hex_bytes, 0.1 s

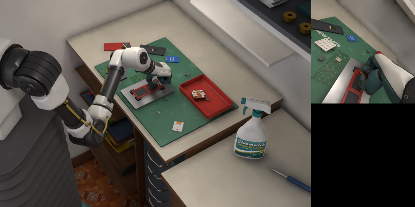R 2 1253 1279, 0 100 0, 84 0 54, 4, tips 18 33 106, 18 61 108, 6 43 74, -10 40 66, -22 39 60. Base. Camera 2172, -1 73 68, 100 1 0

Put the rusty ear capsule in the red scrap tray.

80080180D800800800F4C800800800800800800800800800800800800800800800800800800
